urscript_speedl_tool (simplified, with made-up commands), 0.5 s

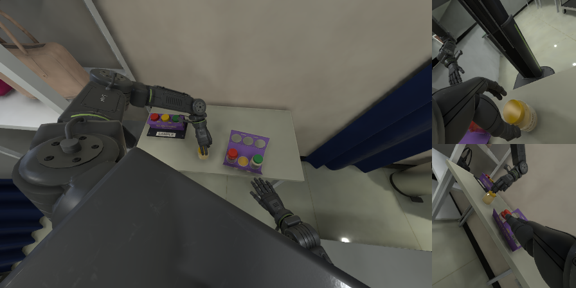R 186 652 96, -8 97 23, -35 -24 90, 25, tips 46 87 62, 22 121 81, 3 129 86, -15 122 82, -33 103 71. L -67 640 342, 0 100 0, -32 0 95, 60, tips 12 -3 105, 20 -75 106, 5 -76 106, -8 -34 56, -18 -33 50. Base. Head 30 61. Camera 1490, 0 87 49, 100 0 0

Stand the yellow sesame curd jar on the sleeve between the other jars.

right: speedl(in_tool([0.000, 0.000, 0.000, 0.00, 0.00, 0.00]), a=5)
right: rq_move(175)
right: set_thumb([0.000, 0.000, 0.000])
right: set_index([0.000, 0.000, 0.000])
right: set_middle([0.000, 0.000, 0.000])
right: set_ring([0.000, 0.000, 0.000])
right: set_little([0.000, 0.000, 0.000])
left: speedl(in_tool([0.000, 0.000, 0.022, 0.00, 0.00, 0.00]), a=5)
left: rq_move(65)
left: set_thumb([0.000, 0.000, 0.000])
left: set_index([0.000, 0.000, 0.000])
left: set_middle([0.000, 0.000, 0.000])
left: set_ring([0.000, 0.000, 0.000])
left: set_little([0.000, 0.000, 0.000])
set_base([0.000, 0.000, 0.000])
set_head([0.00, 0.00])
